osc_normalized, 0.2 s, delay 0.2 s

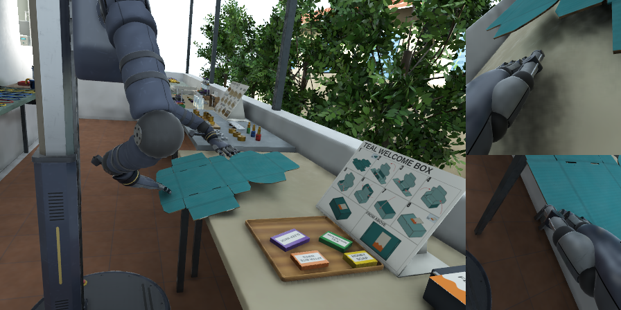R 132 -88 753, 7 6 -100, 75 66 9, 30, tips 55 104 74, 26 144 97, 4 154 101, -18 145 97, -40 122 85. L 535 268 766, 16 -32 -93, -42 84 -36, 28, tips 55 -104 75, 26 -141 100, 4 -153 102, -18 -145 97, -40 -122 86. Base. Camera 35 -1048 1234, 37 89 -28, 93 -35 11

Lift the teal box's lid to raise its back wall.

[0.000, 0.000, 0.000, 0.000, 0.000, 0.000, 0.38, 0.000, 0.000, 0.000, 0.000, 0.000, 0.000, 0.003, -0.008, 0.005, 0.000, 0.000, 0.000, 0.000, 0.000, 0.000, 0.029, -0.205, 0.004, -0.005, -0.003, -0.069, 0.41, 0.000, 0.000, 0.000, 0.000, 0.000, 0.000, 0.000, 0.000, 0.000, 0.000, 0.000, 0.000, 0.000, 0.000, 0.000, 0.000, 0.000, 0.000]
